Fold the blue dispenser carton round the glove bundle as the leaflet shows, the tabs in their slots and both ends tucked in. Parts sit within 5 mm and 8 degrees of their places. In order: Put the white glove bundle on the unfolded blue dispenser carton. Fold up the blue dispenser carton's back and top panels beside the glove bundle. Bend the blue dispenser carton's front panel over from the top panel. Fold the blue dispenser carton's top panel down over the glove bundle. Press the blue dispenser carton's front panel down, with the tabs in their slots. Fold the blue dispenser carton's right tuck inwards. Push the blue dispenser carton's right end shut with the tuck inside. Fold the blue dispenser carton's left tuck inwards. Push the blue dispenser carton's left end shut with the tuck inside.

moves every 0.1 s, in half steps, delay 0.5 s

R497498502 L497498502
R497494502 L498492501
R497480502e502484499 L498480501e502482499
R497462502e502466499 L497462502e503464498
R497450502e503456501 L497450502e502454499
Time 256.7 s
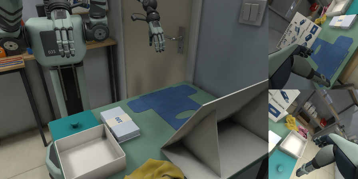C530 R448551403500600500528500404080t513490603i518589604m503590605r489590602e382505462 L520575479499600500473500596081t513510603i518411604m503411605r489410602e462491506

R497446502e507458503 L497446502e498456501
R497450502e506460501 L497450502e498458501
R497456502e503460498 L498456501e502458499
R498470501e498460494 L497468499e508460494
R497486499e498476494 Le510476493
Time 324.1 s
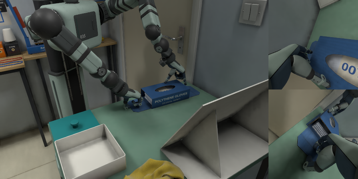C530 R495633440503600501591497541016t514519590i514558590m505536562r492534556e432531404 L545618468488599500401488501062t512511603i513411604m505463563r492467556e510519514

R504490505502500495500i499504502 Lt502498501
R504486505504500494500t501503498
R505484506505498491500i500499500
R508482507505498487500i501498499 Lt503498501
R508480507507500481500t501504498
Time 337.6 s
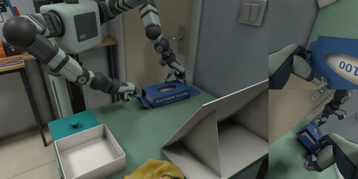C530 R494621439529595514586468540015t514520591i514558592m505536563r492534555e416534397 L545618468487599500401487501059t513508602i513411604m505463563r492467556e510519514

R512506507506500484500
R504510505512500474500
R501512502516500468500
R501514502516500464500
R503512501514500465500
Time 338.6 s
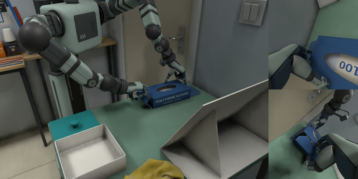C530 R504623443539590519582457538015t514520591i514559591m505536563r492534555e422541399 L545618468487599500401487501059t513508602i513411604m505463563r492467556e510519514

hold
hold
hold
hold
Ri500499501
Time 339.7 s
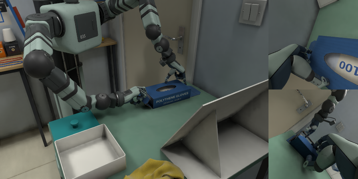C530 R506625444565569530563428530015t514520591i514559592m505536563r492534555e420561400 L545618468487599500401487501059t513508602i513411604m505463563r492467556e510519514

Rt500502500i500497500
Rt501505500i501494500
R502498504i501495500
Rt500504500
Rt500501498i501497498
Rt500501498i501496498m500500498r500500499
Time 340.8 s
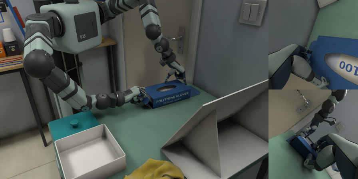C530 R506625444565570530563428530008t514524591i515553592m505536563r492534555e420561400 L545618468487599500401487501059t513508602i513411604m505463563r492467556e510519514

R506496504t500504499i500497499m500500499r500501498
R506494504i500497499m500500498
R506492504m500500498r500500498
R507492506t500503499i500497500m500500497r500500498
R507492506t500502500i500498501r500500498
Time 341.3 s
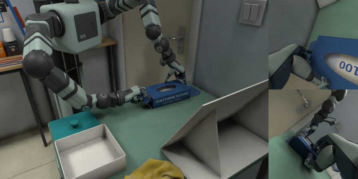C530 R506624444565570530563428530005t515526590i515550591m506537559r492534553e419561399 L545618468487599500401487501059t513508602i513411604m505463563r492467556e510519515

R504492505i500499501
Rt500501500m500500501
Ri500501500r500500501
R501498502m500500502r500500502
Rt500500499m500500503r500500503
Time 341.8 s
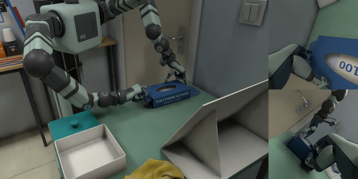C530 R508623445565570530563428530002t515527590i515548590m506537557r492535551e420560399 L545618468487599500401487501059t513508602i513411604m505463563r492467556e511519515

hold
Rr500499502
Rm500500502
hold
Rr500500501
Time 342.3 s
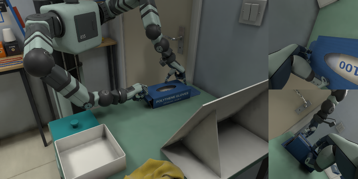C530 R508622445565570530563428530003t515527590i515549592m506537557r492535550e421560399 L545618468487599500401487501059t513508602i513411604m505463563r492467556e511519515

Rt500500501
hold
hold
hold
hold
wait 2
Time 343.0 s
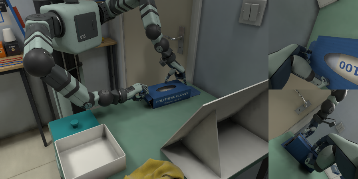C530 R508621445565570530563428530003t515526590i515549591m506536561r492534554e421560399 L545618468487599500401487501059t513508602i513411604m505463563r492467556e511519515

Rr500500501
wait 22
R502498504501502497500
R504496505504502494500
R506496504502500495500
R506496504t500499500i500501500
R506494504
R507494506t500498500i500502500
R510494506t500497500i500503500
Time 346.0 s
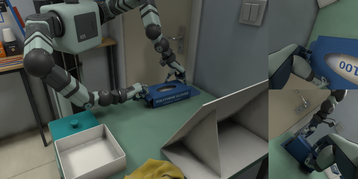C530 R509621445566569530562427529004t515526591i515549592m506536561r492534555e421560399 L545618468487599500401487501059t513508602i513411604m505463563r492467556e511519515

R510494506t499494500i499507500
R512496507t499494500i499507500m500500501
R512498507t499496499
R511500508t500498499r500500501
R511500508m500500501
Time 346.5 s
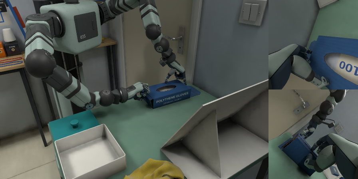C530 R510620446567567531561426528007t515524591i515550592m506536561r492534555e421561400 L545618468487599500401487501059t513508602i513411604m505463563r492467556e511519515

R508500507t500501500
R507500506
hold
Rt501502500
hold
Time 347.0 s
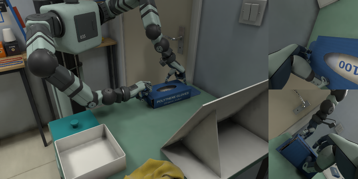C530 R512620447567567531561426528017t513517590i514558592m506536562r492534555e423561400 L545618468487599500401487501058t513508602i513411604m505463563r492467556e511519515

Rt501502501
hold
hold
hold
Rt501502500
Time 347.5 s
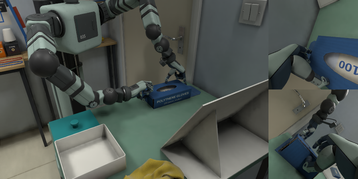C530 R513620447567567531561426528016t514518590i514558592m506536562r492534556e424561401 L545618468487599500401487501058t513508602i513411604m505463563r492467556e511519515

hold
hold
hold
hold
hold
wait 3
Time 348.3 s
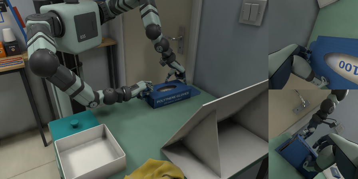C530 R513620447567567531561426528015t514520591i514558592m506536562r492534556e424561401 L545618468487599500401487501058t513508602i513411604m505463563r492467556e511519515

hold
hold
hold
hold
hold
Rt500502500
hold
hold
hold
hold
hold
Rt501501500
hold
hold
hold
hold
Rt501501499
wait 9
Rt500500501
hold
hold
hold
hold
hold
hold
Rt500500499
hold
hold
R500500504
hold
hold
Rt501500501
hold
hold
hold
hold
hold
hold
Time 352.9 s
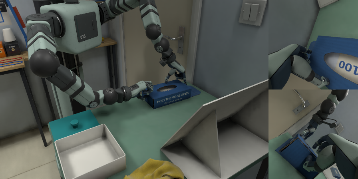C530 R513620448567567531561426528015t514520590i514558592m506536562r492534556e424561401 L545618468487599500401487501058t513508602i513411604m505463563r492467556e511519515

hold
hold
hold
hold
hold
hold
hold
hold
hold
hold
hold
hold
hold
Rt501500500
hold
hold
hold
hold
hold
hold
hold
hold
hold
hold
hold
hold
hold
hold
hold
hold
Rt500499500
hold
hold
hold
Rt500501500
hold
hold
hold
hold
hold
hold
hold
hold
hold
hold
Rt499501501
hold
hold
hold
Rt500501500
hold
Rt500501499
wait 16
Rt499500500
hold
hold
hold
hold
hold
hold
hold
Rt500500499
hold
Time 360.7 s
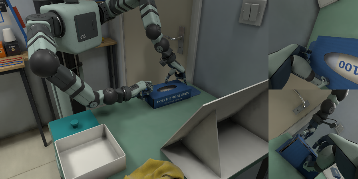C530 R513620448567567531561426528015t514519590i514558592m506536562r492534556e424561401 L545618468487599500401487501058t514508602i513411604m505463563r492467556e511519515

hold
hold
Rt500501500
hold
Rt500501501
hold
hold
hold
Rt501500500
hold
hold
hold
hold
hold
Rt501499501
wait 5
Rt499500500
hold
hold
hold
hold
Rt500500499
hold
hold
hold
Rt500501500
hold
hold
hold
hold
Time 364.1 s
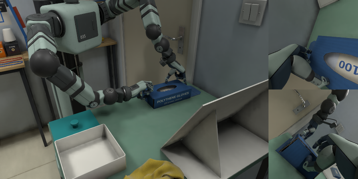C530 R513620448567567531561426528015t514520590i514558592m506536562r492534556e424561401 L545618468487599500401487501058t514508602i513411604m505463563r492467556e511519515

Rt500500501
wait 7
Rt500500499
hold
hold
hold
hold
hold
hold
R494492496497500508500t500500501 L497504504
R488486493494498516500 L497500504
R485482492489498523500t500501501 L494496501
R486478493487498528500t500501500 L493494499
R489476496484500532500 L493494499
R494480496483500535500 L491496500t498502501
R500486496483500535500 L486498498t497503501
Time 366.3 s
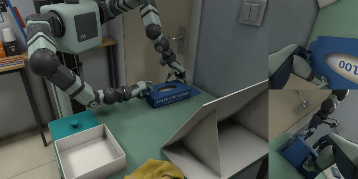C530 R513619447566569531562427529015t514520590i514558592m506536562r492534556e424559400 L545618468487599500401487501058t514508602i513411604m505463563r492467556e511519515

R505492491485500534500 L482498495t497503501
R510496489485500534500 L479498492t498502500
R515500484483500535500 L475498490
R515502484483500535500 L475500490
R516502486485500534500 L476500491
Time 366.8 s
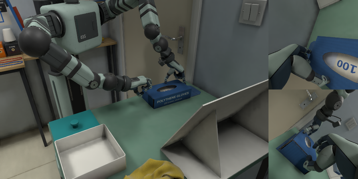C530 R510615445545587521578450537014t514520591i514558592m506536562r492534556e423540399 L544617467488599500401488501057t516507603i513411604m505463563r492467556e510518514

R513500490487500528500 L477500493
R509500491488500521500 L480498494
R505498496493500512500 L485498496
L490498498
hold
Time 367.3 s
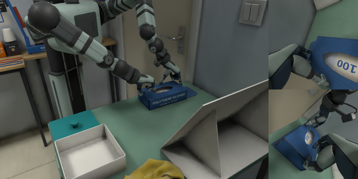C530 R512615440516598508589482543014t514520591i514558592m506536562r492534556e432525406 L538617465488599500401488501061t513510603i513411604m505463563r492467556e507518512

hold
hold
R499500503
hold
hold
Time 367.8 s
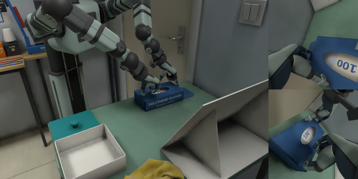C530 R513615438500600500590500543014t514520591i514558592m506536562r492534556e439520413 L534617463488599500401488501061t513510603i513411604m505463563r492467556e505518510

R497500504
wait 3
L504494503t500497501i500503501
L511488504t500493501i500507502
L519480507500498500500t500491499i500510499
L524476513500494500500t500490493i500511493
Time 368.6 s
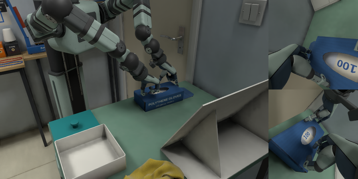C530 R513616438500600500590500543014t514520591i514558592m506536562r492534556e439521413 L534617463488599500401488501061t513510603i513411604m505463563r492467556e505518510

L532480516499490498500t500489488i500510489
L539486517499484498500t500490488i500509488
L543498517499478498500t500490492i500509493
L545508516501474497500t501490496i501509497
L547512515501474497500t501494499i500501500
L549512514501472497500t501494498i501506498m500500499r500500499
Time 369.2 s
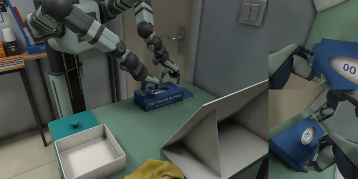C530 R513616438500600500590500543014t514520591i514558592m506536562r492534556e439521413 L538614464488599500401488499044t513500603i513423603m505463563r492467556e506516512

L549512514499472498500t500501500i500502500m500500499
L544512514499474498500t500499500i501505500m500501500
L537510513501478497500t500499500m500500501
L529508510501482497500i500501500
L516510506t500493498i501509497m500500499r500500499
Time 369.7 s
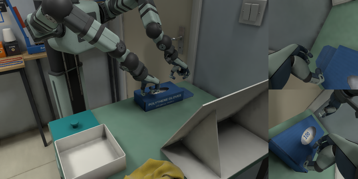C530 R513616438500600500590500543014t514520591i514558592m506536562r492534556e439521413 L550614468490599498403489479023t514485591i513436592m505463563r492467556e508521511

L504516503499498498500t500500501i500500499m500500499r500500501
L497524504t500500501i500499500r500500501
L496530502m500500501
L496532502
L498530501
